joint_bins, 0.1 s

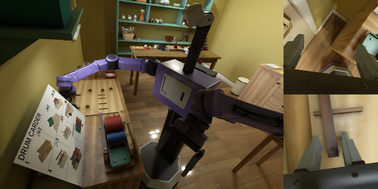R joints 88 51 80 58 35 112 80, 575 -528 42, -15 -42 -90, -95 31 2, 38. L joints 152 65 54 120 69 94 23, 489 270 295, 50 1 -87, 3 -100 0, 94. Torso joints 762. Base. Camera 754 355 698, -58 -57 -58, -76 64 13

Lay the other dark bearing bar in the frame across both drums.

128 128 128 128 128 128 128 30 128 128 128 128 128 128 128 255 128 128 128 128
